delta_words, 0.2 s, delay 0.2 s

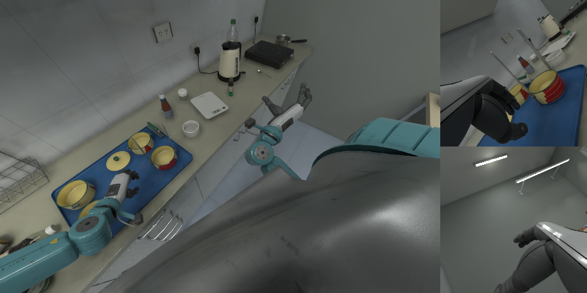R 204 295 406, 2 -6 100, 92 -39 -4, 96, tips 15 -12 123, 21 106 124, 4 106 125. L -321 539 197, -6 92 39, 20 40 -90, 26, tips 15 -26 124, 21 -67 125, 4 -68 126. Base. Head -34 56. Camera 1497, 0 83 56, 100 0 0

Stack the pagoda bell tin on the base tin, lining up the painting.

R right 0 L left 50 up 3 near 69 tipaway 3 ccw 13 tipright 10 open 1t500500500i500500500m500500500 B500500500
